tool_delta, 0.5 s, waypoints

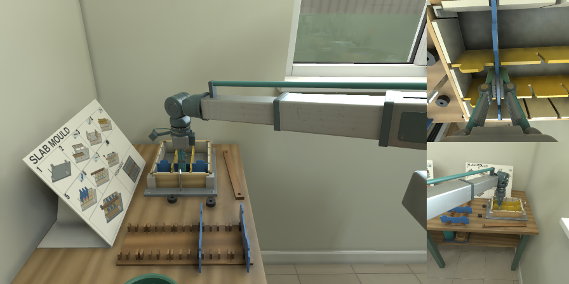R -105 514 824, 0 100 1, -1 -1 100, 3. Base. Camera 567, 0 45 89, 100 -1 0

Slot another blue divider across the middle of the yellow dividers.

R500500498500500500513 B500500500
